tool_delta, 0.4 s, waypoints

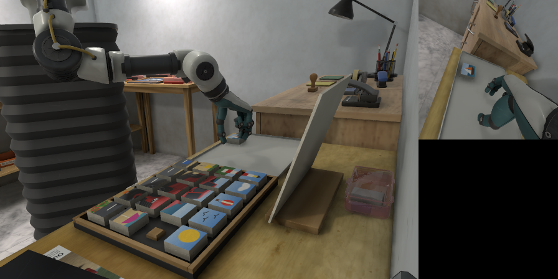R 56 236 783, 0 100 0, 84 0 55, 51, tips 15 14 124, 24 80 125, 6 80 126, -10 40 66, -21 39 60. Base. Camera 292, -2 29 96, 100 5 0

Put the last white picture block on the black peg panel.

R587576509500500451499t500500500i499500500m500500500l499500500 B500500500
